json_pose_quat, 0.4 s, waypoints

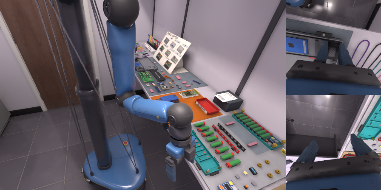R 240 -532 88, 12 -23 -97, 89 46 0, 94. L 238 657 28, 0 0 -100, -12 99 0, 31. Base. Camera 33 -763 602, 18 79 -59, 98 -21 3
{"right": {"position": [0.240, -0.532, 0.088], "rotation": [0.109, 0.518, 0.846, -0.067], "gripper": 0.094}, "left": {"position": [0.238, 0.657, 0.028], "rotation": [0.000, -0.059, 0.998, 0.000], "gripper": 0.031}, "base": [0.000, 0.000, 0.000]}

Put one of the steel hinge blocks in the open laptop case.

{"left": {"position": [0.238, 0.658, 0.031], "gripper": 0.035}}
